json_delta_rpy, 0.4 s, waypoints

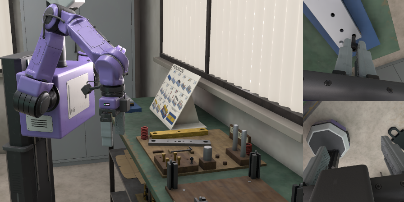R 417 -384 1022, 0 0 -100, 0 -100 0, 94. L 13 833 889, 0 0 -100, -99 13 0, 12. Base. Camera 794 -1401 1404, -24 94 -25, 97 25 0

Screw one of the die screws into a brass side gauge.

{"right": {"position": {"x": 0.0, "y": -0.1, "z": 0.0}}, "left": {"position": {"x": -0.6, "y": 0.6, "z": -11.8}, "rotation": {"roll": 0.1, "pitch": 0.0, "yaw": 0.0}, "grip": 0.00}}
